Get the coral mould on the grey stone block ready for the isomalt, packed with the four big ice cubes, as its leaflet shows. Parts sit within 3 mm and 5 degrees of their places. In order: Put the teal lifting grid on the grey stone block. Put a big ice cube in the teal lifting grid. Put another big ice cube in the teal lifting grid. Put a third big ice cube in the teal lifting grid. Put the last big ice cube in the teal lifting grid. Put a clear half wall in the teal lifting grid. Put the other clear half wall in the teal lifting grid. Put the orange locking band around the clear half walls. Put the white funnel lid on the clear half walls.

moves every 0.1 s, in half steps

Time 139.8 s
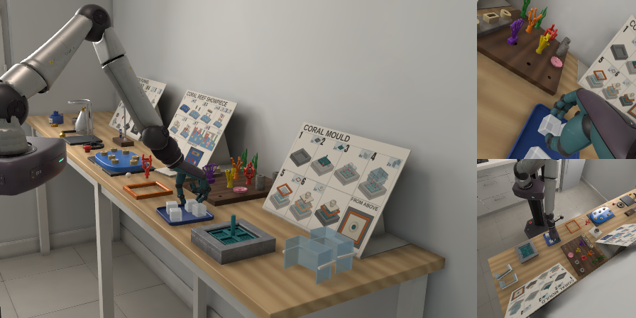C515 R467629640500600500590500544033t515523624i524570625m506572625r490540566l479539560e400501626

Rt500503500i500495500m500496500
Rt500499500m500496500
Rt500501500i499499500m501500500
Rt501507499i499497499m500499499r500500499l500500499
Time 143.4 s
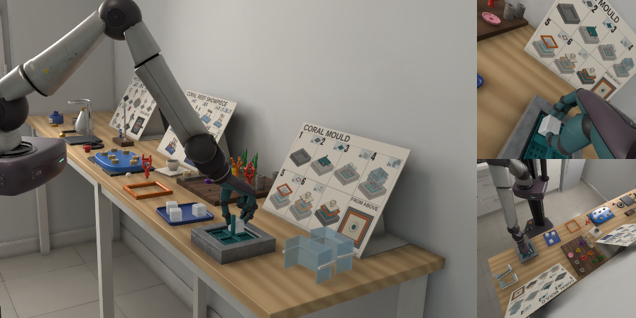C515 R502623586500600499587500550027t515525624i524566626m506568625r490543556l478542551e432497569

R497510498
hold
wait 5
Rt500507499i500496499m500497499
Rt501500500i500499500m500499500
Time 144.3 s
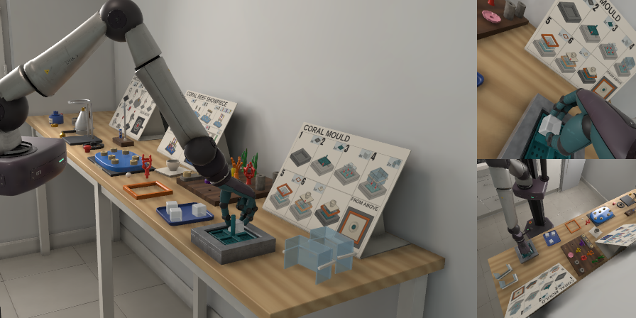C515 R502624586501600499586500550028t514524624i524567626m506568625r490543556l478542551e432498569

Rt500498500i500502500m500502500
Rt500498500i500503500m500503500
hold
hold
R498486499t500501500i500502500r500499502l500499501
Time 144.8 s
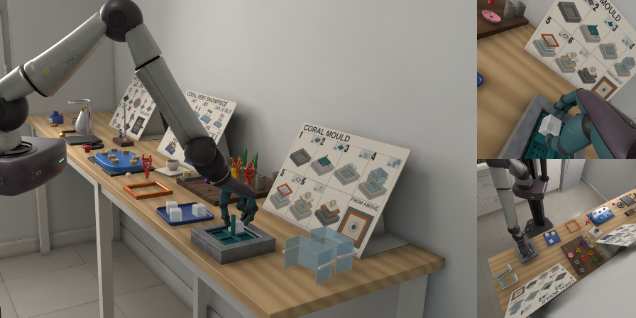C515 R502624586500600499586500550033t514522624i524569626m506571625r490543556l478542551e432498569

R498464499r500498506l501498505
R483444511500502500500r500499504l500499504
R457438536502508501500r500499503l500499503
R427448567502512501500r500498504l500500502e444440549
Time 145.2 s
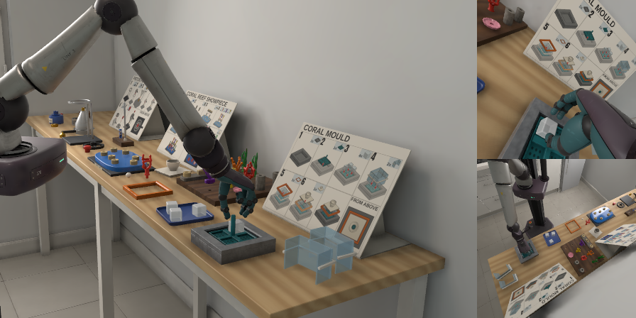C515 R500618587500600500587500549033t515523624i524571626m506571625r490541560l478540555e428493569

R404466590502516501500e437448592
R390484602500516500500
R381494608500518500500r500500502l500500502
R378498612500520500500
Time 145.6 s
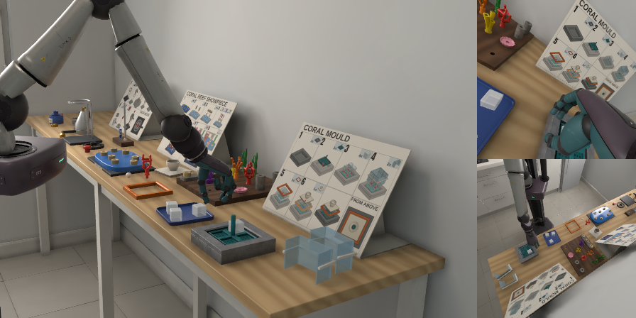C515 R484614602500600500591500542033t515523624i524571626m506571625r490539564l478540557e417485587

R377500613500520500500
R380502610500520500500r500501501l501500501
R391500600500518500500l501500501
R405500586500514500500
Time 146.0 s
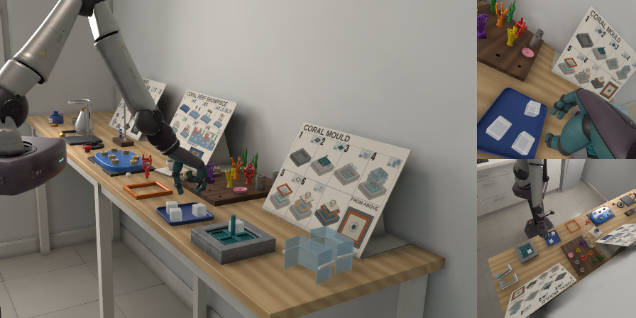C515 R465614620500600501595500532033t515523624i524571626m506571625r490540566l479540559e399485610

R424500567500512500500
R445500547l500499501
R468500527
R484498513500502500500
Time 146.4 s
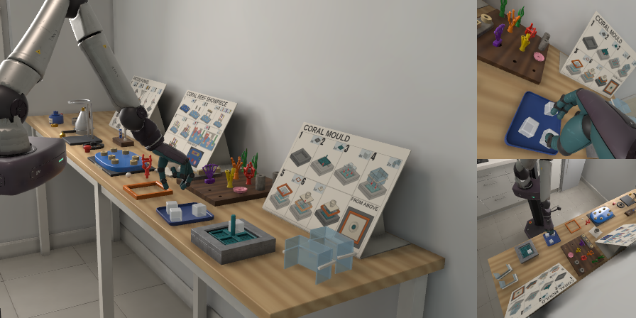C515 R455614629500600500596500527033t515523624i524571626m506571625r490540566l479539560e386486619

hold
hold
hold
R496510507t500497500i500503500m500503500
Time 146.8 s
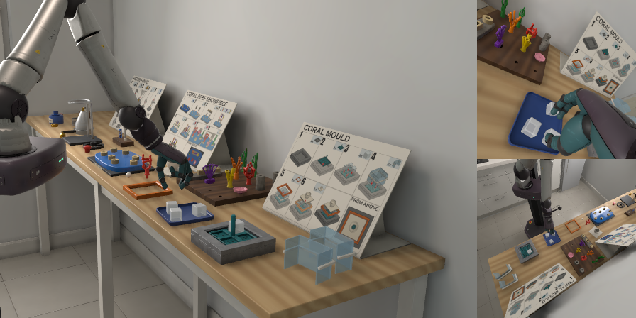C515 R454614629500600500597500526033t515523624i524571626m506571625r490540566l479539560e385486620

R495524516t500494500i500505500m500506500
R492546523e494548553
R491562525e497562563
R492566519498500499500e501566560
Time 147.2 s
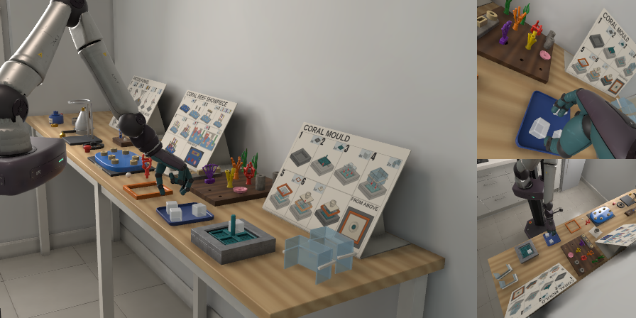C515 R453620633500600500596500526043t514518624i524576626m506576625r490540566l479539560e385491626

R496560509e507558548
R496544502e507544533
R498530499e507532522
R498516499e504518512
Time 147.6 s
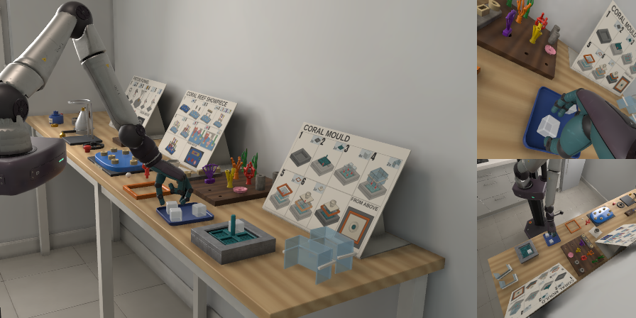C515 R453629634500600500597500526044t514517624i524576626m506577625r490540566l479539560e386499632

Re503510507
hold
hold
Rt501507500i500494500m500495500
hold
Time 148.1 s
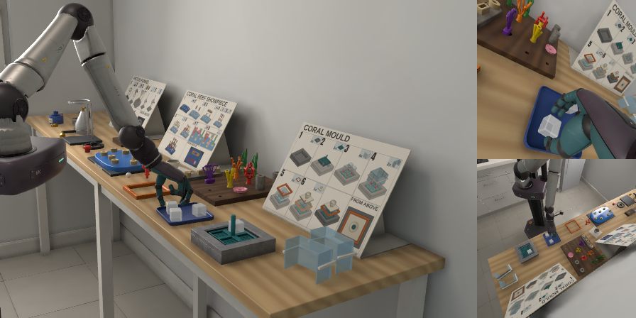C515 R453629634500600500597500526042t515518624i524575626m506576625r490540566l479539560e386500633

Ri500493500m500495500
Rt500505500i500493500m500495500
Rt500504500i500493500m500495500
Rt500499500i500498500m500495500
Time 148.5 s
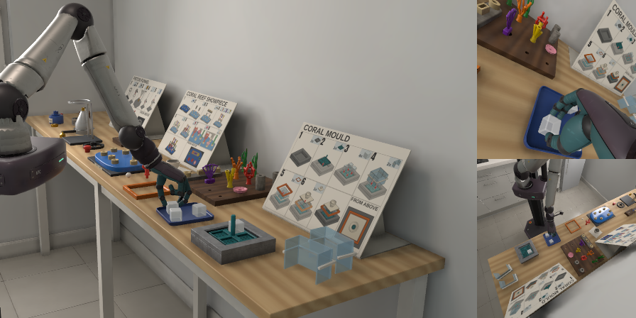C515 R453629634500600500597500526030t515524625i524567626m506570625r490540566l479539560e386500633

Rt500504499i499497499m500499500
Rt501510498i499495499m500498499r500500498l500501498
Rt501517496i499493498m500497498r500500497l501500497
Ri499492498m500495498l501501497
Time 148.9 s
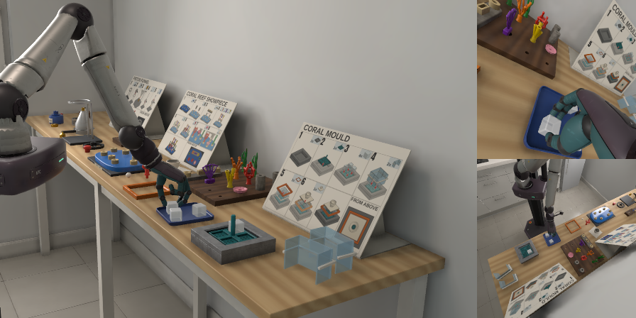C515 R453629634500600500597500526028t515525624i524567626m506569625r490540564l479539558e386500633

R498496499t501516496i499490497m500493498r500500497l501501497
R498476499t502515496r500500497
R501452496500504500500l500500498
R511420483500520500500r500500497l500500498
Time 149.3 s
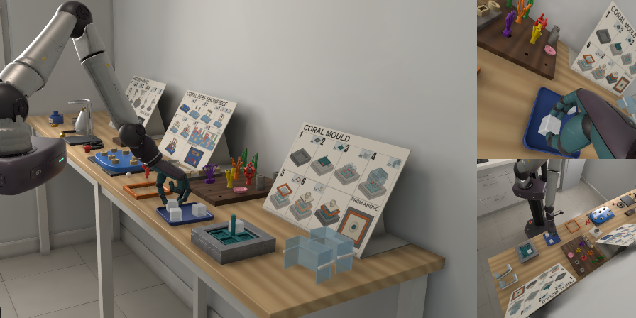C515 R453627634500600500597500526027t515525624i524566626m506568625r490540561l479540555e386498631

R525404466500540500500
R547412433502560501500r500501497l500501498
R564434403502570501500
R580456378500576500500
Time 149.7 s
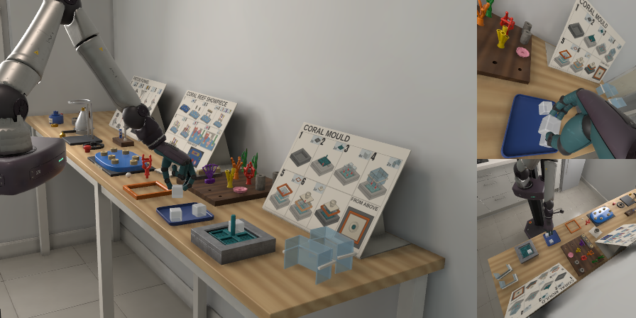C515 R459614626500600500600500500027t515525624i525566626m506568625r490541558l479541553e381490626

R585470367500578500500r499501498l500501498
R587476361500578500500
R587480361500578500500
R585484360500578500500r500502499e574542501
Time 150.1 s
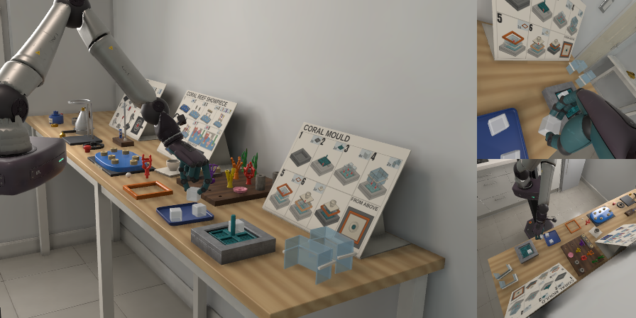C515 R474609605499600501591501458027t515525624i525566626m506568625r490542556l478542551e388493626

R584490361498576499500e582550499
R577500373498570499500e585556498
R565512390498562499500
R548524419500550500500
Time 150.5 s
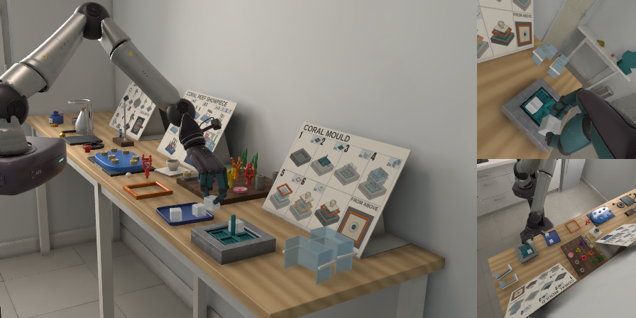C515 R487609585500600500568501426027t515525624i525566626m506568625r490543556l478542551e402501626

R531532446500538500500
R514526471500524500500t503516497
hold
hold
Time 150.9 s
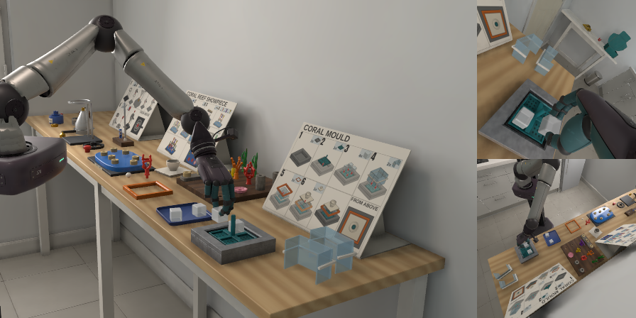C515 R491614579499600501554501416027t516525625i525566626m506568625r490543556l478542551e408508626

hold
hold
R499506497498504499500
R499516497498506499500
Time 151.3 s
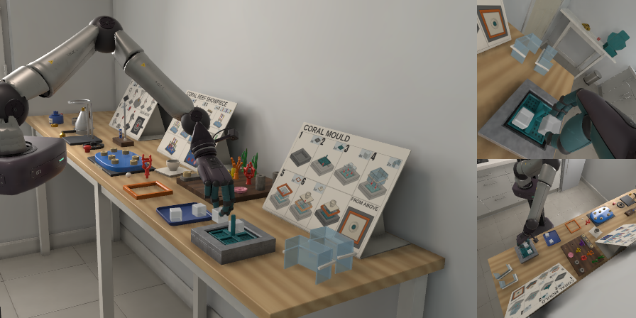C515 R491614579500600500553501415027t516525625i525566626m506568625r490543556l478542551e408509626

R499532497498508499500
R498544499
R497548498
R497544498
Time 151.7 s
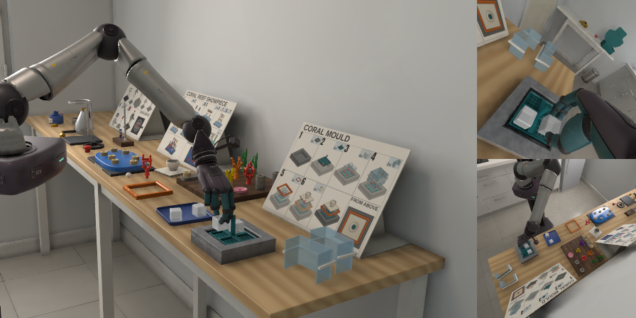C515 R491620578500600500550500414027t516525625i525566626m506568625r490543556l478542551e410514628

R497532498
R497520498
hold
hold
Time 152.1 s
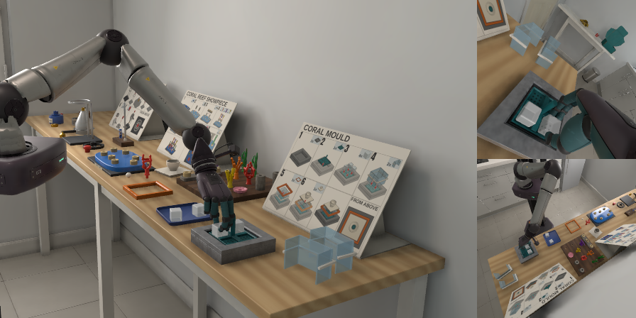C515 R491624578500600500550500414027t516525625i525566626m506568625r490543556l478542551e412517629

hold
Rt501512497i499493498m500496498
Rt500504499i500498499m500499499
Rt500499500i500501500m500501500
Rt500497500i500503500m500503500
R498496499
R498478499
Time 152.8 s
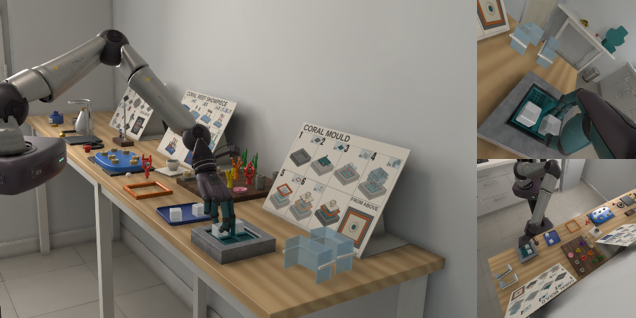C515 R491624578500600500550500414033t516522625i525569626m507571625r490543556l478542551e412517629

R497454501i500502500m500499500r500499501l500499501
R492426516500498500500t500501500i499501500r500499502
R481412536500496500500t500502500i499500500r500498506l501498505
R466424573500494500500t499502500r500499504l501499504
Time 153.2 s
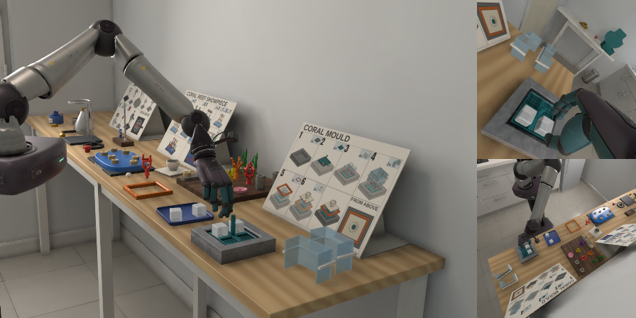C515 R490614582500600500551500414032t516523625i524570626m506569625r490542559l478540554e407511629

R453448603500492500500r500498507l501498504
R445480627500492500500r500499505l500499504
R441500636500492500500l500499504
R439514637500492500500r500500502l500500503
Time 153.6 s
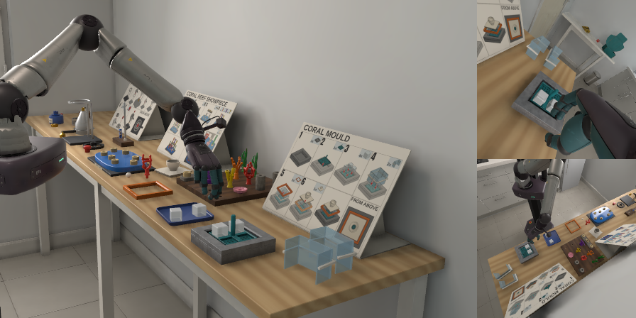C515 R481610601500600500555499416031t515523625i524570626m506569625r490540565l478539559e393508635

R440520635500492500500
R443520626500492500500
R451518611502494501500
R459514588502496501500
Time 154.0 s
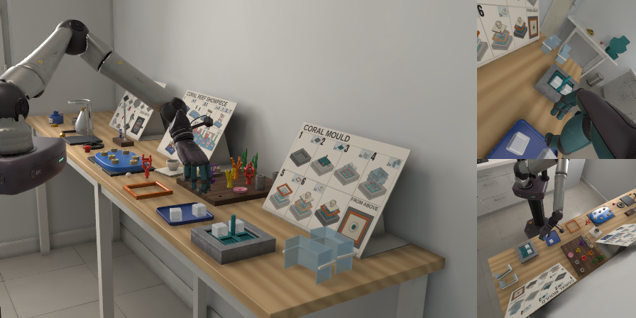C515 R473613621500600499558499419031t515523625i524570626m506569625r490540566l478539559e382511641

R469512566502496501500
R481508540
hold
R496500507
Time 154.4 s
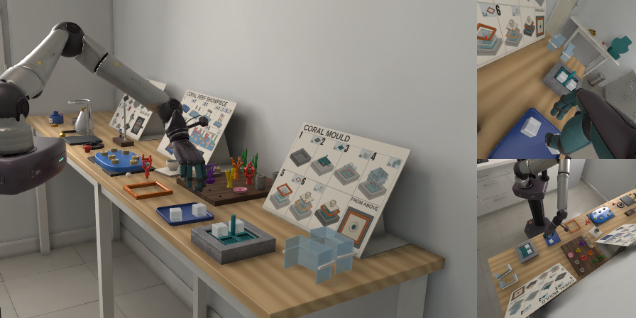C515 R470614627500600500559500420031t515523625i524570626m506569625r490540566l478539559e378513643

hold
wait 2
R508510503t500494500i500507500m500507501
R514522507
R521544512m500506500
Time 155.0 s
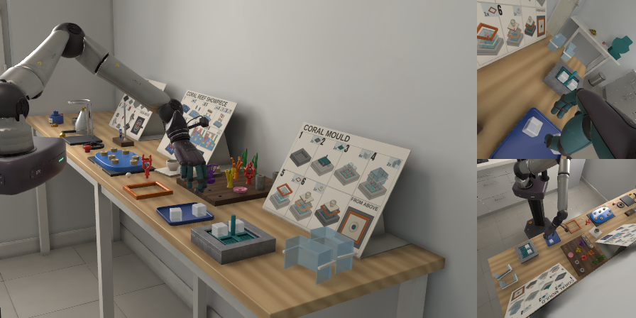C515 R470616628500600500560500420040t515520625i524575626m507574626r490540566l478539559e378514643

R522558514
R517564511
R508558506
R502544501
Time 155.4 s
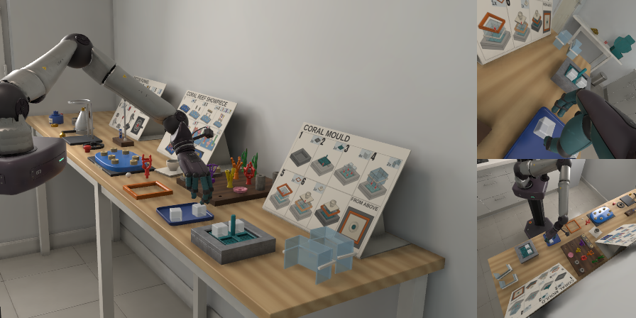C515 R473624630500600500560500420044t515518625i524577626m507576625r490540566l478539560e383522645

R498530499
R498516499
hold
hold
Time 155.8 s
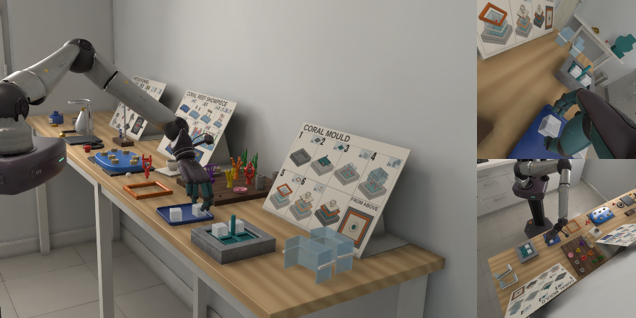C515 R474629630500600500559500420044t515518625i524577626m507576625r490540566l478539559e384525646

hold
Rt500508500i500494500m500495501
Rm500495501
Ri500494500m500495500
Rt500506500i500494500m500494500
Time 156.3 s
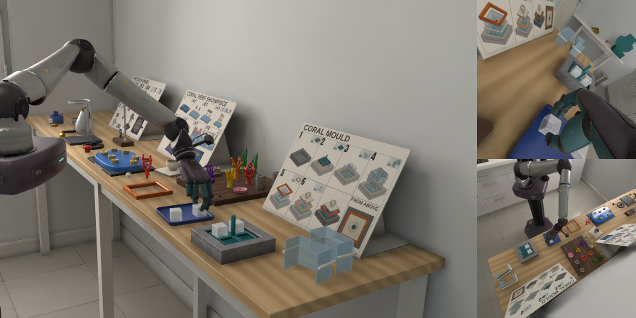C515 R474629630500600500560500420032t515525625i524571626m506572626r490540566l478539559e384525646

Rt500505500i500494500m500494500
Rt500501500i500499500m500497500
Rt501507498i499497499m500498498
Rt501513496i499495498m500496497r500500497l501501498
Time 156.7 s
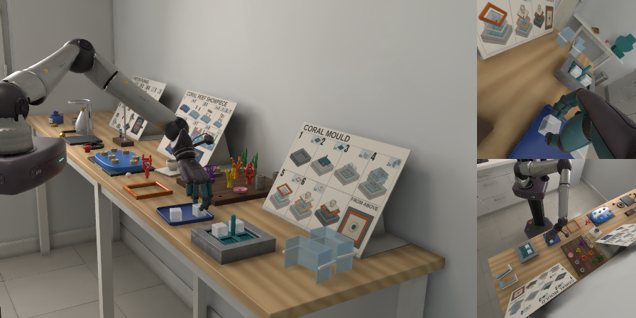C515 R474629630500600500560500420029t515525625i524569626m507569626r490540566l478539560e384525646

R498496499t502518495i499493498m499494497
R498476499t501516496i499492498r500500497l501501497
R497452493500496500500m499493498r500500497l501500497
R493430467500480500500m500493498r500500497
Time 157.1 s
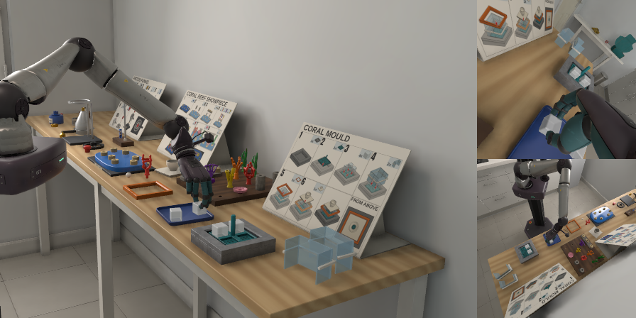C515 R474627630500600500560500420027t515527624i523569625m506569625r490540562l479540556e383523645

R488422435500460500500r500500497l500500498
R485426396500440500500r500500497l500500498
R482436368500430500500
R483448352500424500500r500501497l500501498
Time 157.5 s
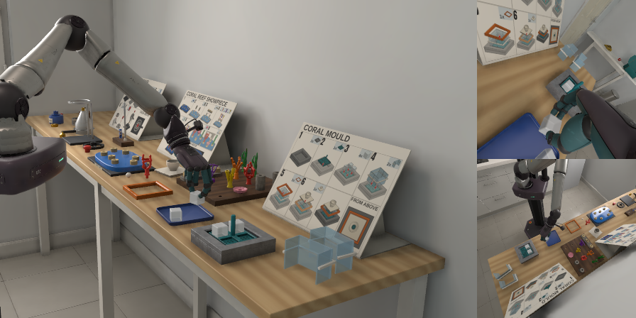C515 R473615617500600500579500438027t515527624i523569625m506569625r490540559l479540554e382505638

R488454348500422500500
R503456358500424500500
R518456371501430498500r499501499l500501498e591396311
R532458389501436498500e580420310
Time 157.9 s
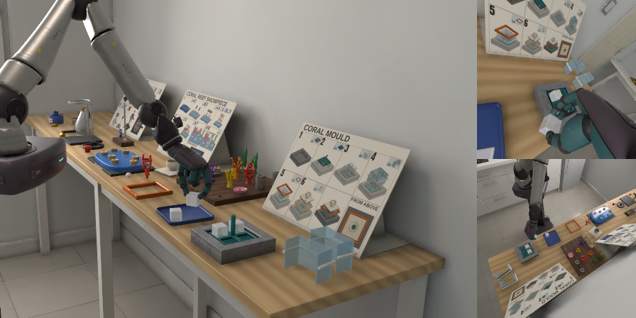C515 R472609597499600500596501471027t515527624i523569625m506569625r490541557l479541552e396485613

R543462409501442498500e566444321
R551464423501448498500r500502499e555460326
R560468431501450498500e547476330
R565476435501454498500e544492339
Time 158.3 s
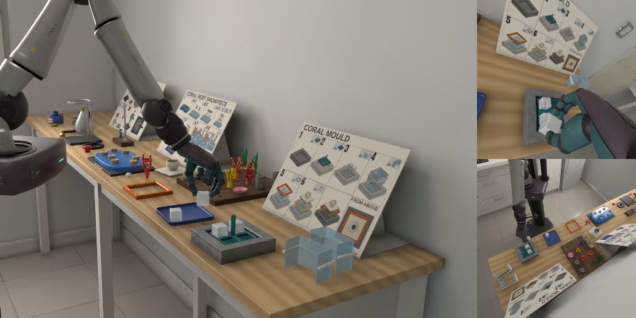C515 R481603582500600500600500505027t515527624i523569625m506569625r490543556l478542551e407477586

R570486438501454498500e545510367
R570492441501454498500e547522407
R562516445500452500500e559540436
R552546453499450502500e574558450
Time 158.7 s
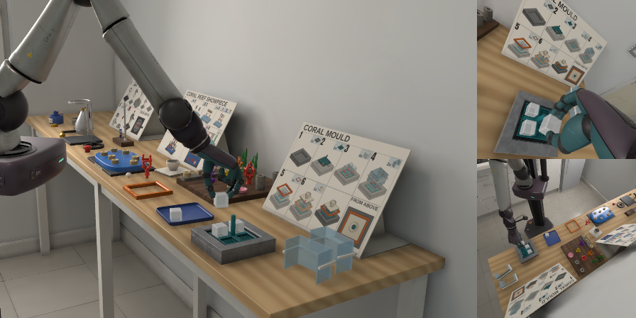C515 R493602573501600500595499530027t515527624i523569625m506569625r490543556l478542551e414480568

R536566464499452502500
R523568477500458500500
R510550488501470498500
R501528496
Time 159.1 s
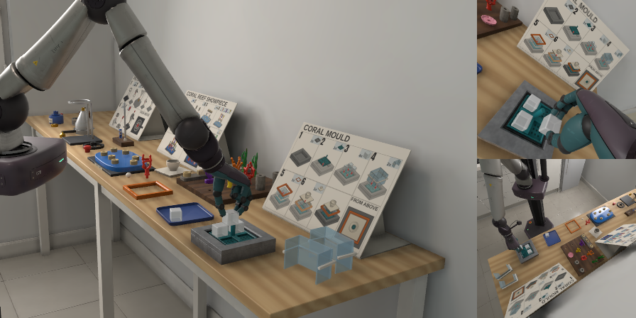C515 R498612569499600500586501552027t515527624i523569625m506569625r490543556l478542551e425489562

R498512499
hold
hold
hold
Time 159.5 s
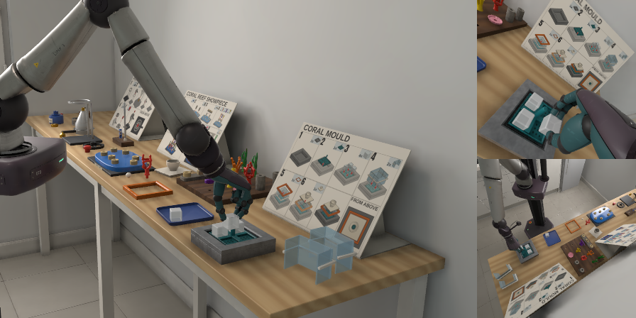C515 R498614569500600500584500554027t515527624i523569625m506569625r490543556l478542551e426490561

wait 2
R496506499
R494516498499502502500
R493532500
R496544499
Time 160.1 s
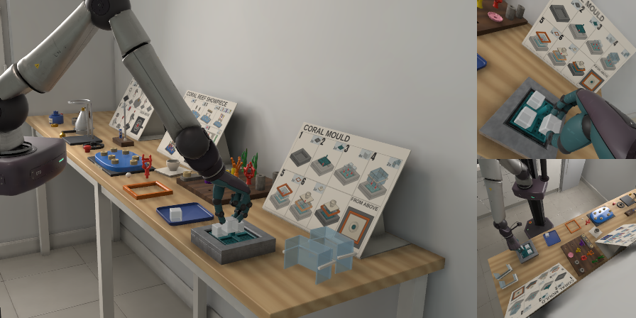C515 R497617569499600500584501554027t515527624i523569625m506569625r490543556l478542551e427491561

R497548501
R498544499
R498532499
R498520499
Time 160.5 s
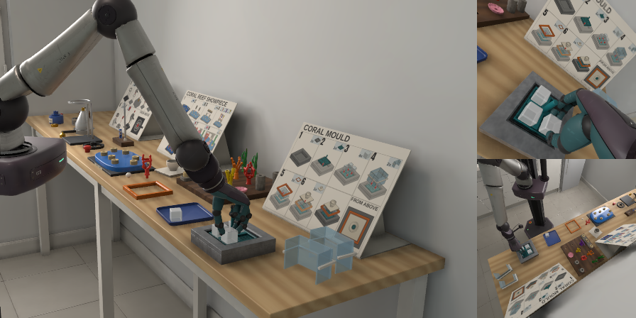C515 R497623569499600500584501553027t515527624i523569625m506569625r490543556l478542551e431496559

hold
hold
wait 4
R497502501
hold
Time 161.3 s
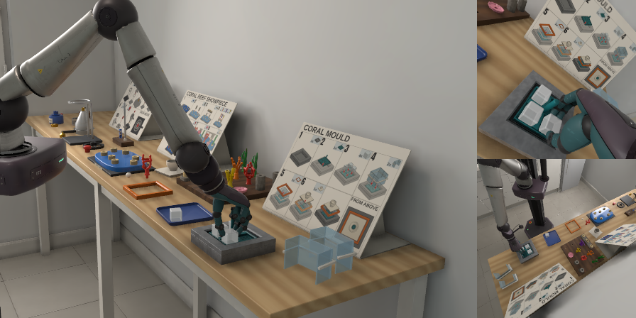C515 R498624569499600500584501553027t515527624i523569625m506569625r490543556l478542551e432497559

hold
hold
hold
Rt500507498i500496499m500497499
Rt501500500i500500501m500499500
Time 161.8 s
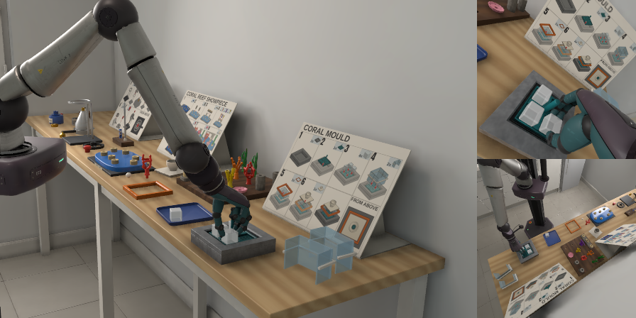C515 R497625569499600500584501553028t515526624i524569625m506569625r490543556l478542551e432497559

Rt500498500i500502500m500502500
Rt500498500i500503500m500503500
hold
Rt500499500
R497486498t500498500i500499500m500499500r500498504l500499503
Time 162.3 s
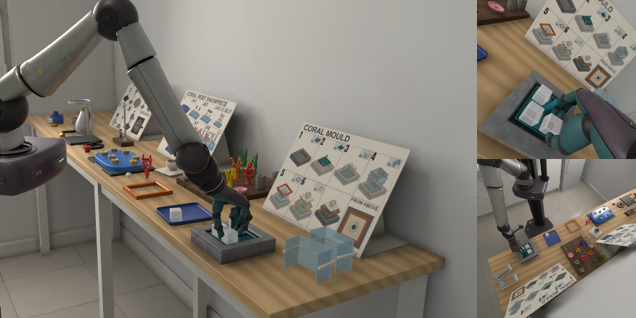C515 R497625569499600500584501553033t515524624i524572626m506572625r490543556l478542551e432497559

R497466498i500499500r500499503
R496434502501502498500t500499500r500498507l501498506
R493404507501506498500r500500504l500499503
R476390525500512500500r500500504
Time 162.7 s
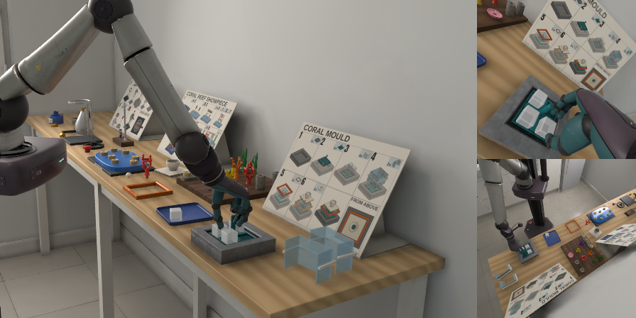C515 R497617569500600500585500553033t515523624i524571626m506571625r490541562l479539556e427492561

R455392550500516500500r500500502l500500502
R435418580500518500500r500500502
R421456599500518500500r500500502
R412494607500516500500r500500502l501500502e449466560
